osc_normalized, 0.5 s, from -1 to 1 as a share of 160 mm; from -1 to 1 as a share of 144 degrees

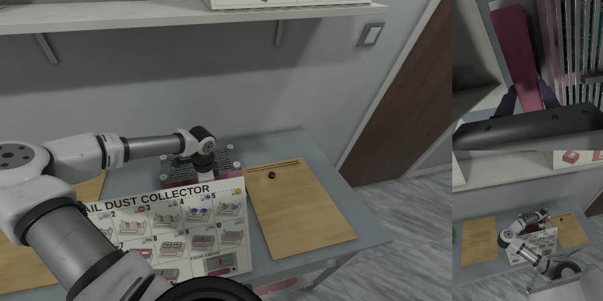R 672 -38 82, -1 0 -100, 100 1 -1, 45. Base. Camera 250 -17 672, 70 -15 -70, -21 -98 0

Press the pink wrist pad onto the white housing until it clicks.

[0.033, 0.004, -0.040, 0.010, -0.002, -0.003, 0.35, 0.000, 0.000, 0.000]
